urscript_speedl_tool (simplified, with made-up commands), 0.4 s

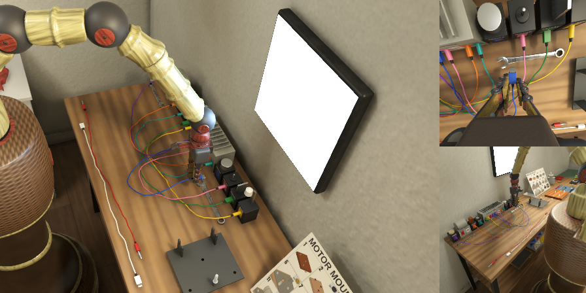R 56 1195 944, 0 100 -1, 31 0 -95, 16. Base. Camera 1290, 9 73 67, 99 -12 0

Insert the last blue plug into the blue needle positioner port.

speedl(in_tool([0.085, -0.049, 0.088, -0.01, 0.01, -0.26]), a=5)
rq_move(255)
set_base([0.000, 0.000, 0.000])
